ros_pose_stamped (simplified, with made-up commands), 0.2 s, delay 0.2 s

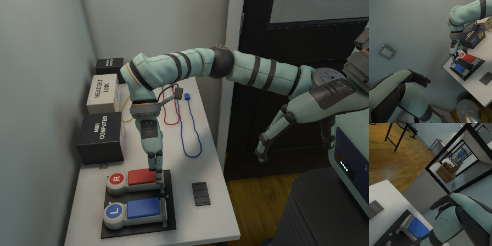R 603 -66 151, 0 0 -100, 2 100 0, 49, tips 13 -3 104, 13 81 105, 5 37 62. L 402 99 346, 0 0 -100, -100 0 0, 81, tips 13 10 103, 18 -89 104, 3 -90 105. Base. Camera 590 343 628, -9 -75 -66, -99 14 -2
right_pose: {position: {x: 0.6032, y: -0.0659, z: 0.1510}, orientation: {x: 0.010, y: 1.000, z: -0.002, w: 0.001}}
right_gripper: {position: 0.0490}
right_thumb: {thumb_x: 0.0127, thumb_y: -0.0029, thumb_z: 0.1044}
right_index: {index_x: 0.0131, index_y: 0.0808, index_z: 0.1049}
right_middle: {middle_x: 0.0051, middle_y: 0.0366, middle_z: 0.0625}
left_pose: {position: {x: 0.4022, y: 0.0992, z: 0.3457}, orientation: {x: 0.707, y: -0.707, z: -0.001, w: 0.000}}
left_gripper: {position: 0.0806}
left_thumb: {thumb_x: 0.0127, thumb_y: 0.0103, thumb_z: 0.1033}
left_index: {index_x: 0.0178, index_y: -0.0890, index_z: 0.1043}
left_middle: {middle_x: 0.0034, middle_y: -0.0895, middle_z: 0.1052}
base: {forward: 0.0000, left: 0.0000, turn_left: 0.000}

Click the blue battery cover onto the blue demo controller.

right_pose: {position: {x: 0.5929, y: -0.0742, z: 0.1618}, orientation: {x: 0.009, y: 1.000, z: -0.002, w: -0.002}}
right_gripper: {position: 0.0491}
right_index: {index_x: 0.0130, index_y: 0.0805, index_z: 0.1049}
right_middle: {middle_x: 0.0049, middle_y: 0.0367, middle_z: 0.0630}
left_pose: {position: {x: 0.4033, y: 0.0993, z: 0.3449}, orientation: {x: 0.707, y: -0.707, z: -0.001, w: 0.001}}
base: {forward: 0.0001, left: -0.0001, turn_left: 0.000}
